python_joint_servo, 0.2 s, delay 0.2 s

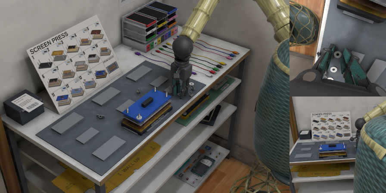R joints 130 33 46 129 -73 -56 2, 548 -97 23, 0 0 -100, 97 -24 0, 29. Torso joints 492. Base. Camera 80 1346 1107, 33 -74 -59, -91 -40 0
arm.servo_j([2.277, 0.583, 0.804, 2.260, -1.271, -0.985, 0.031])
arm.gripper.move(0.029)
torso.move(0.492)
base.move(0.000, 0.000, 0.000)

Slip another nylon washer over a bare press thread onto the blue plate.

arm.servo_j([2.276, 0.585, 0.803, 2.260, -1.274, -0.983, 0.031])
arm.gripper.move(0.000)
